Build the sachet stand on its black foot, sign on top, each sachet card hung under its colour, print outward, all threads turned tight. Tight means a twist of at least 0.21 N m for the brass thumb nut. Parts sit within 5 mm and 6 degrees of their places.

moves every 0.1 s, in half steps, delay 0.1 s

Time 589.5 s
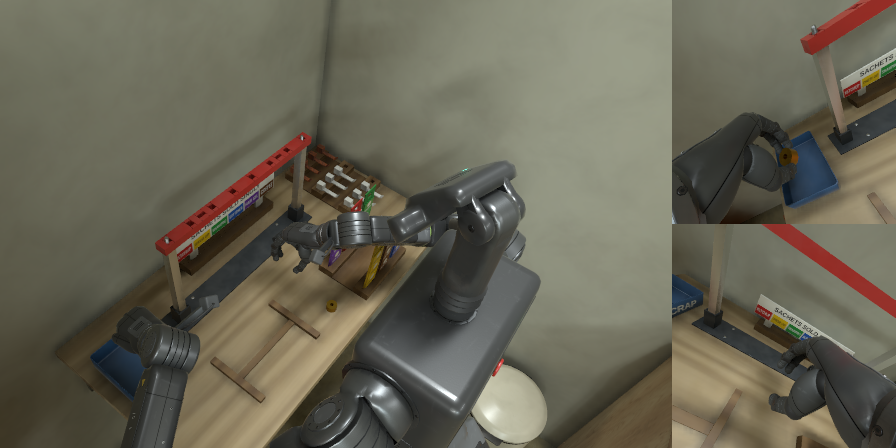C548 R500746441479598495420485558039t515520624i524574625m506574626r490540566l479539559e599731456 L437734380498597522580515441020t515470624i524435625m506435624r490457555l478458551e457705277

R502458501e503470480 L500456503e512472504
R502458501e503470480 L502458501e512474504
R500460500e503470480 L500460500e512474504
R500458500e501472476 L500458500e512476504
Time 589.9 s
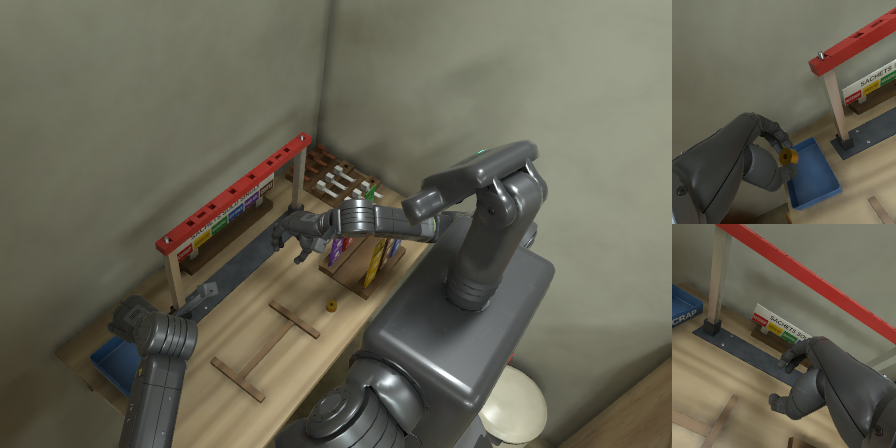C548 R500738441479598495420486558039t515520624i524574625m506574626r490540566l479539559e600725452 L437725380498597522580515441020t515470624i524435625m506435624r490457555l478458551e459700278

R500462500e502474471 L500462500e514478505
R502472501e506480469 L502472501e516486505
Re504494472 L502486501e514500505
Le508508503
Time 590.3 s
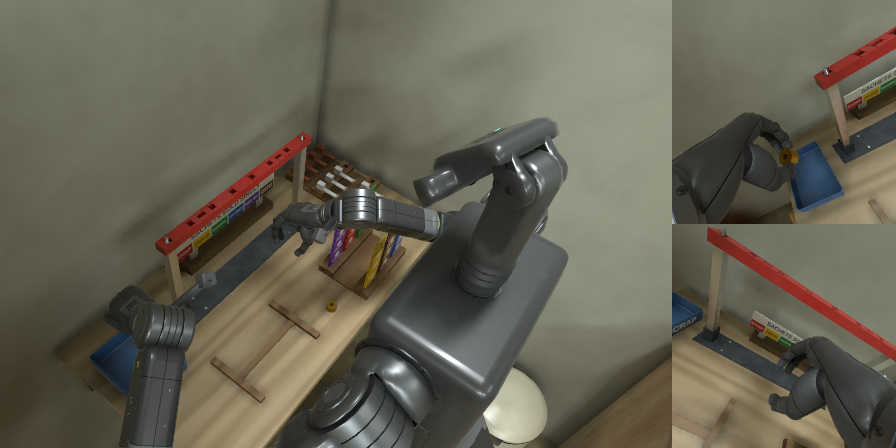C548 R500732441479598495420486558039t515520624i524574625m506574626r490540566l479539559e601721447 L437720381498597522580515441020t515470624i524435625m506435624r490457555l478458551e462697279

hold
R500496500500500500500
hold
hold
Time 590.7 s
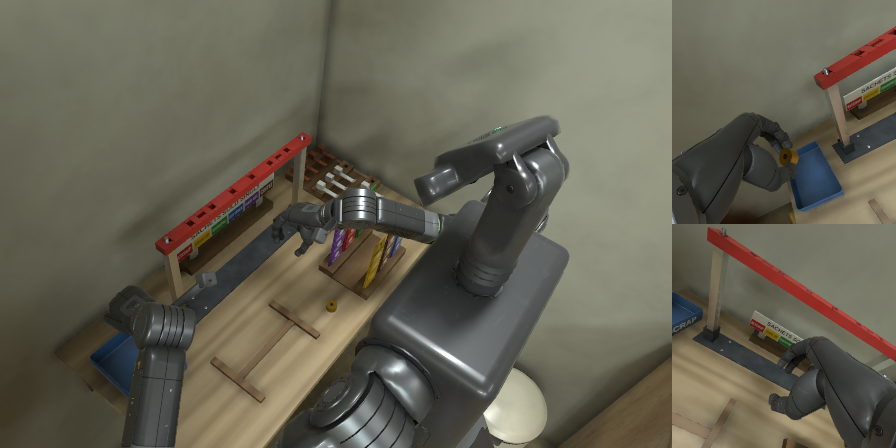C548 R500733440479598495420486558039t515520624i524574625m506574626r490540566l479539559e600722446 L437720381498597522580515441020t515470624i524435625m506435624r490457555l478458551e462698279

R512512497500500497500
R532532492502500494500
R551556486503500490500
R565572482503502487500
